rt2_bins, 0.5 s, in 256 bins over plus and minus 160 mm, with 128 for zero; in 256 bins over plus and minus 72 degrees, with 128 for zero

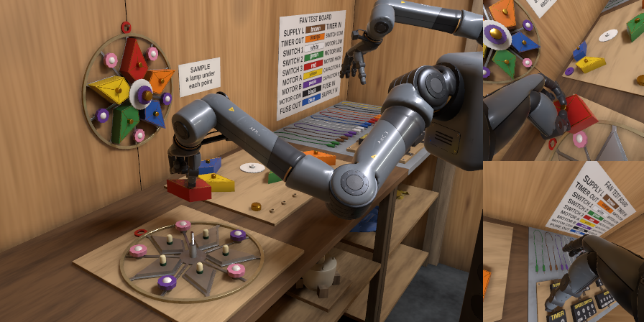R 604 54 283, 0 0 -100, 100 0 0, 96, tips 17 -13 122, 29 106 123, 6 107 125, -18 107 121. L 261 702 122, 4 1 -100, -100 -9 -4, 2, tips 17 -32 107, 25 -56 109, 6 -45 64, -13 -42 57. Base. Camera -774 895 586, 89 -28 -36, -30 -95 0

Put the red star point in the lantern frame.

0 128 128 128 128 128 128 0 128 128 128 128 128 128 128 128 128 128 128 128 66 181 111 128 127 103 254 128 128 129 129 128 127 128 128 127 128 127 127 128 128 128
